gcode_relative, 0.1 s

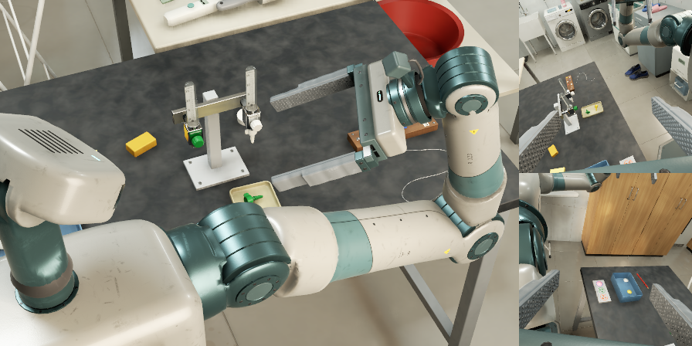R 195 -361 509, 44 78 -44, 90 -42 13, 128. L 467 60 584, -21 -83 -51, -95 31 -11, 128. Camera -565 27 1329, 63 -29 -72, -43 -90 -1

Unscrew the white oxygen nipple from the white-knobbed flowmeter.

T1 G91 G1 X0.1 Y0.0 Z0.0 A0.0 B0.0 C0.0 S88.0
T2 G91 G1 X-0.4 Y0.2 Z0.3
